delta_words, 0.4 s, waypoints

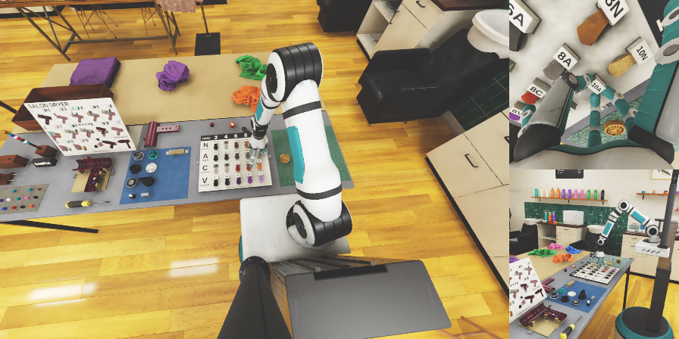R 17 856 533, -3 100 4, 100 3 -2, 22, tips 0 -15 148, 111 -36 130, 12 19 146, -10 17 145, -111 -36 130. Base. Camera 1687, 0 90 43, 100 0 0

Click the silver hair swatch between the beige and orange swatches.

R up 3 tipnear 1 close 14t500512490i501500499m498495495r502495495l500500500 B500500500
